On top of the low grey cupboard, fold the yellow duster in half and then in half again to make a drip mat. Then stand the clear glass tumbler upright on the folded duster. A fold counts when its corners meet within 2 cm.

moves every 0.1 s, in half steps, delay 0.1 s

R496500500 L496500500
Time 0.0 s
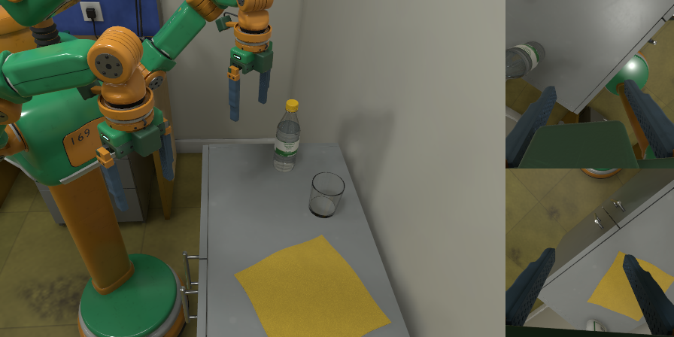C544 R462612355501600500565499576080e414571360 L503615418501600500435500424080e478573459

L497498501
L500496506498498499500
L503496514497494497500
L505494524495488496500
L507490535493484495500e489502532
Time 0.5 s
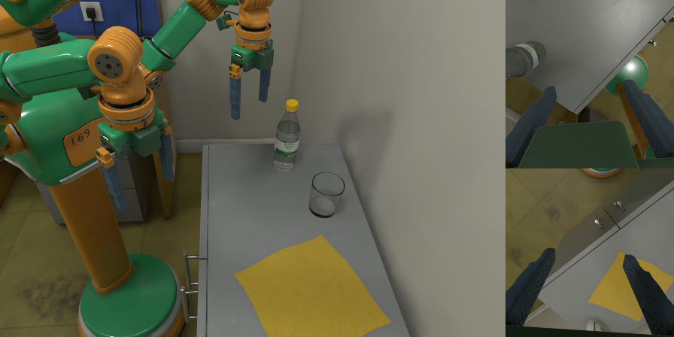C544 R462612355501600500565499576080e414571360 L504614419502600498436500423080e478573461

L510490543491480496500e483504541
L510492549488478497500e483510547
L508498553486478497500e484518554
L504504554484476498500e485526559
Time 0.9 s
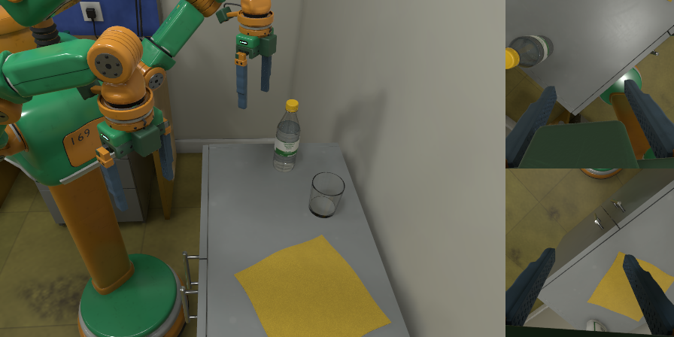C544 R462612355501600500565499576080e414572360 L506612428504600491447495415080e475574469

L501512550480476501500e485534559
L498518542479480504500e488544556
L494526530475484507500e492552551
L489532515475488509500e499560545
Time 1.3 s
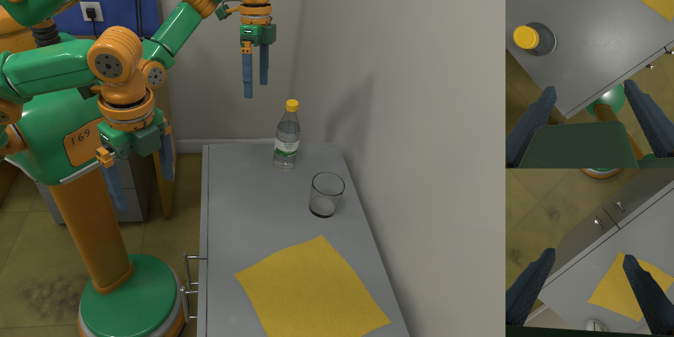C544 R462612355501600500565499576080e414572360 L507615438507597478461482410080e471582482

L486536497475494509500e505564535
L481536477477502508500e512566522
L477532460477510508500e523566507
L472526447478516506500e527562498
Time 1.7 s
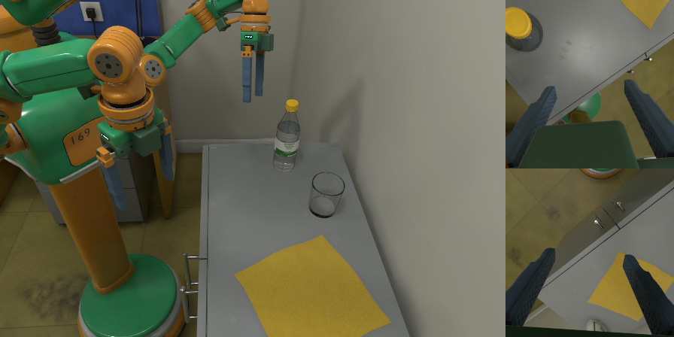C544 R462612355501600500565499576080e414572360 L505622438502591459467462413080e472596490

L468518437481520503500e534554486
L464508429486524498500e539546473
L460500425487528495500e541540463
Re500500500 L459494427489530489500e541524458
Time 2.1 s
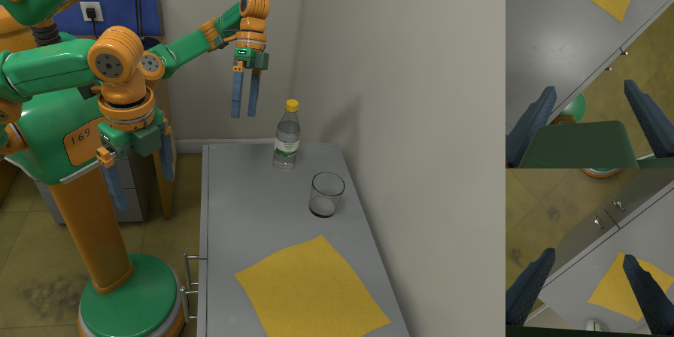C544 R462612355501600500565499576080e414571360 L500626425493585448457450425080e479607487

Re502504501 L455490430493530486500e538510455
L454486438496530483500e532498453
Re504504502 L455484447499528482500e529488456
L457486456501524483500e521480459
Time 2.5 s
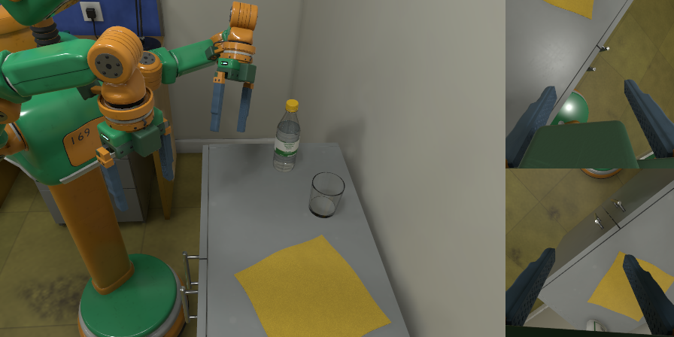C544 R462612355501600500565499576080e414571360 L491625411490584446438453438080e487610478

L462488465501520481500e516480466
L468490472501518483500e512482470
L474492479502514486500e508480475
L480494485501512487500e505484483
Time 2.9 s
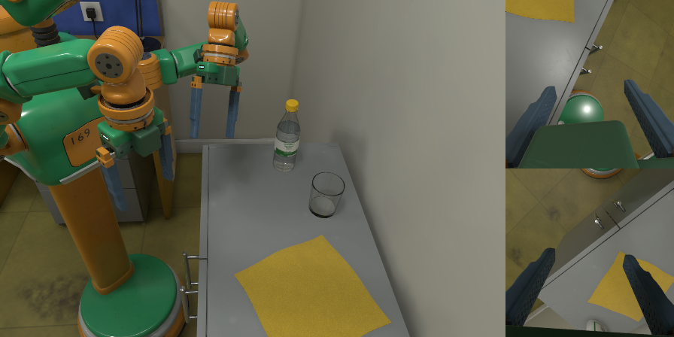C544 R462612355501600500565499576080e414571360 L484623403494586449423463448080e491606470

L487496490501508492500e503488488
L492498494500504496500
L494498498501502498500
L496498500
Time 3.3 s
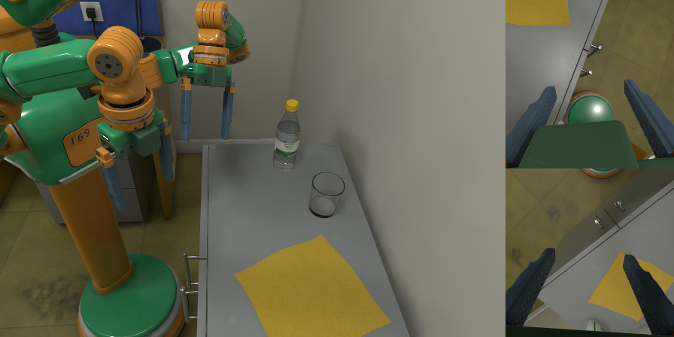C544 R462612355501600500565499576080e414572360 L481622400497587450418469452080e492603467

hold
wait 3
L494500500
hold
hold
